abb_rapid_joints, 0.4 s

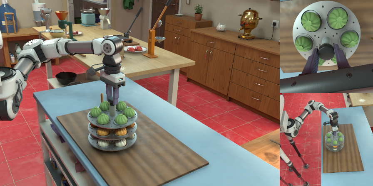R joints -55 101 74 116 73 99 114, 654 -40 211, 0 -1 -100, -3 100 -1, 35. Torso joints 659. Base. Camera 68 -922 706, 58 71 -40, 78 -62 4
MoveAbsJ [-54.6,100.9,73.9,116.3,72.7,98.8,113.8], vmax, fine, tool0;
g_MoveTo 34.6;
Set_torso [658.8];
Set_base [0.0,0.0,0.0];

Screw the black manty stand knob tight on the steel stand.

MoveAbsJ [-54.3,100.2,73.5,116.2,73.1,99.6,120.3], vmax, fine, tool0;
g_MoveTo 25.2;
